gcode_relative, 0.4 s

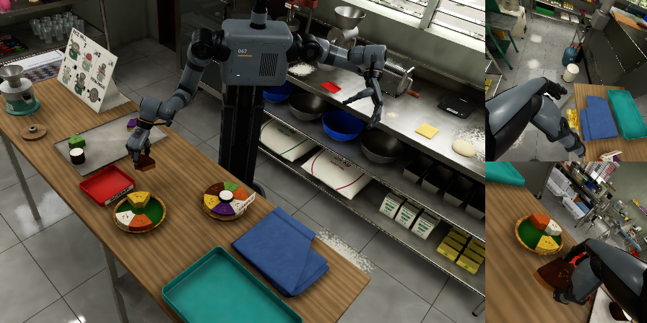R 387 -483 114, 0 0 -100, 82 -58 0, 34, tips 16 12 123, 26 79 125, 6 45 64, -13 42 57. L 513 305 431, 32 -70 -64, -61 -67 42, 96, tips 17 13 122, 29 -106 124, 6 -107 125, -18 -107 121. Base. Camera 1587 -309 1188, -73 15 -67, 12 99 9

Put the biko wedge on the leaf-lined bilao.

T1 G91 G1 X69.1 Y17.0 Z-4.5 A-0.2 B-0.2 C-15.5 S18.6
